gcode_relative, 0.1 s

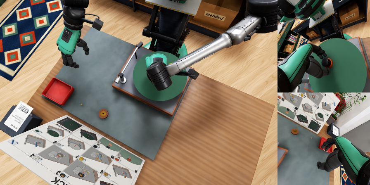R 556 -210 1035, 0 -1 -100, 97 -25 0, 49, tips 15 15 124, 24 79 125, 6 79 125, -10 40 66, -21 39 60. L 470 95 977, 1 0 -100, 93 37 1, 41, tips 15 -19 125, 24 -75 126, 6 -75 125, -10 -40 66, -22 -39 59. Base. Camera 745 163 1588, -25 -18 -95, -40 92 -6

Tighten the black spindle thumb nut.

T1 G91 G1 X0.0 Y0.0 Z0.0 A0.0 B0.0 C0.0 S49.5
T2 G91 G1 X0.0 Y0.0 Z0.0 A0.1 B-0.2 C11.1 S41.0
